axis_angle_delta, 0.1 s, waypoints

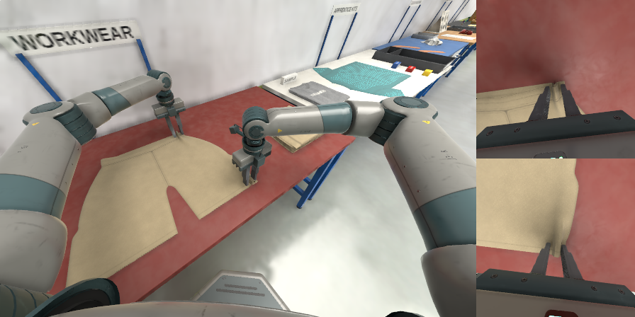R 496 -7 15, 0 1 -100, 65 -76 0, 28. L 752 368 15, 0 0 -100, 65 -76 0, 28. Base. Head 5 47. Camera 134 8 522, 68 6 -73, 8 -100 0

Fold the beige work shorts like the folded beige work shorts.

right position: -0.3 0.3 -0.2; rotation: -0.66 -0.74 -0.09 0.3; gripper: 2.0
left position: -0.3 0.6 -0.4; rotation: 0.60 -0.09 -0.79 0.5; gripper: 1.9
base: 0.0 0.0 -0.1
head: -0.6 -0.1
